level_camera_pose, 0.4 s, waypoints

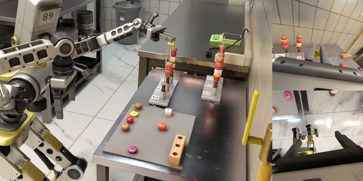R -203 536 902, 0 100 0, -14 0 -99, 110. L 204 504 1550, 79 13 -60, -60 0 -80, 16. Base. Camera 812, 2 46 89, 100 -5 0
R449634475500600500486500401110 L551626638579513440440500420016 B500500500

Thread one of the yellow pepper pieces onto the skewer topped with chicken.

R449634476 L552630638579512440439500421016
